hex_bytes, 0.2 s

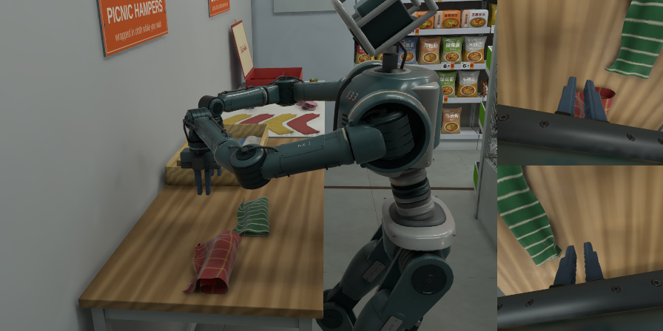R -128 569 1550, 0 100 -1, -99 0 16, 13. L -152 568 1396, 0 100 0, 99 0 -16, 13. Base. Camera 706, -1 34 94, 100 4 0

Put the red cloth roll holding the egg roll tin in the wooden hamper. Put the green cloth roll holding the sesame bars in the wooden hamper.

800800800800800800E16800800800800800800E1280987E800
